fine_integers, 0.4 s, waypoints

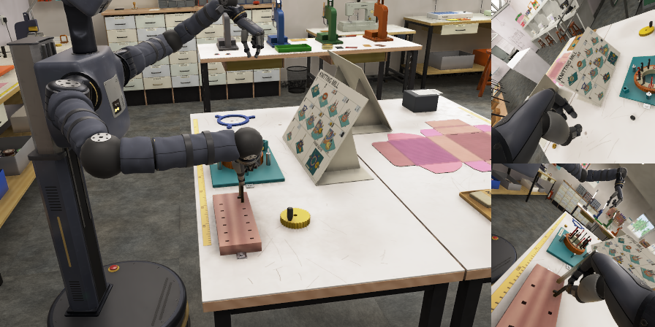R 525 -261 99, -2 24 -97, -8 97 24, 0, tips 15 40 124, 16 55 126, 7 44 71, -10 40 63, -21 39 56. L 546 375 317, 0 0 -100, -91 42 0, 5, tips 16 -32 124, 16 -61 125, 6 -44 74, -9 -40 65, -21 -39 59. Base. Camera 597 -1322 629, -5 91 -41, 100 4 -3
52541,-26136,9861,1290,-31107,-3792,0,1476,4034,12440,1612,5504,12561,653,4378,7097,-992,4014,6288,-2122,3934,5633,54581,37537,31741,-16909,26458,-34,533,1556,-3201,12397,1575,-6103,12538,582,-4365,7420,-939,-3975,6537,-2138,-3874,5928,0,0,0

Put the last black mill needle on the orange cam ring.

52557,-26140,10349,1339,-31063,-3828,0,1564,4753,12224,1695,4773,12323,656,4385,6597,-990,4015,5939,-2093,4051,5287,54586,37567,31730,-16909,26458,-35,492,1554,-3188,12399,1563,-6113,12485,571,-4372,7430,-940,-3978,6550,-2085,-3871,5909,0,1,5
